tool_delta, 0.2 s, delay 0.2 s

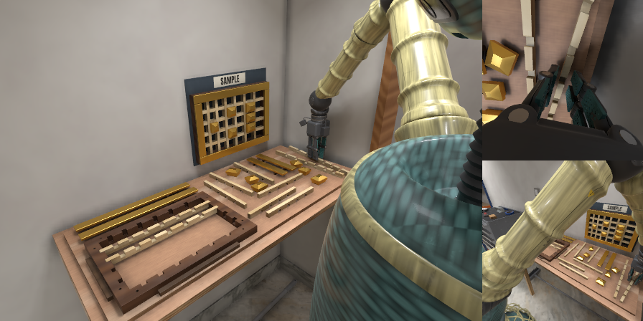R 305 486 1136, 1 100 0, 85 0 52, 26. Camera 533, -1 41 91, 100 3 0

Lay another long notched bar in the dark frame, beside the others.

R499501510500500500500
